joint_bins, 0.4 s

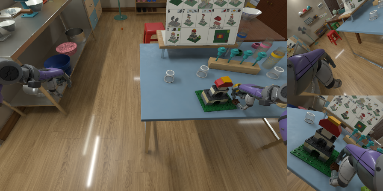R joints 35 39 13 90 49 -68 -17, 511 -427 792, 2 3 -100, 99 11 2, 15, tips 17 25 107, 17 67 108, 6 45 64, -10 43 56. L joints 49 59 -19 101 59 -63 5, 531 340 859, 0 0 -100, -97 26 0, 27, tips 14 -18 124, 15 -76 125, 7 -43 74, -10 -41 66. Torso joints 406. Base. Head 0 52. Camera 170 0 1279, 62 0 -79, 0 -100 0

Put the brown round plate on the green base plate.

126 127 127 123 129 132 123 1 128 128 128 128 128 128 128 128 128 128 128 128 128 128 128 128 128 128 128 71 128 128 128 128 128 128 128 128 128 128 128 128 128 128 128 128 128 128
